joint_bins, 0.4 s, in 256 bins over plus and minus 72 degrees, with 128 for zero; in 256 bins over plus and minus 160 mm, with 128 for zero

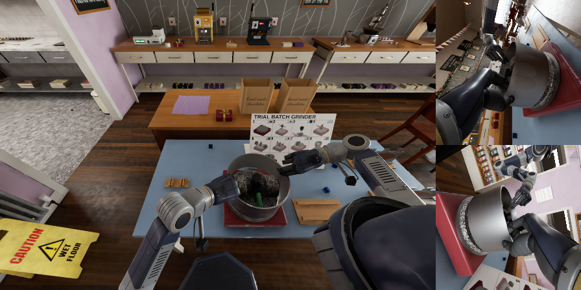R joints 97 65 -86 86 127 -92 -126, 371 -340 193, 45 41 -80, -31 91 29, 0, tips 17 40 123, 26 53 125, 7 53 125, -10 43 56, -22 41 51. L joints -9 3 -36 123 19 -66 -51, 339 -112 194, 53 -26 -81, 4 96 -28, 0, tips 16 -40 123, 27 -53 125, 8 -53 124, -10 -43 56, -22 -42 51. Torso joints 626. Base. Camera 110 -20 687, 67 -14 -73, -21 -98 0

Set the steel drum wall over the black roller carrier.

128 128 127 128 128 128 127 0 128 128 128 128 127 127 128 129 129 128 128 128 128 128 128 128 126 128 127 128 130 127 0 128 128 128 128 126 129 128 128 128 128 128 128 128 128 128 128 128 128 128
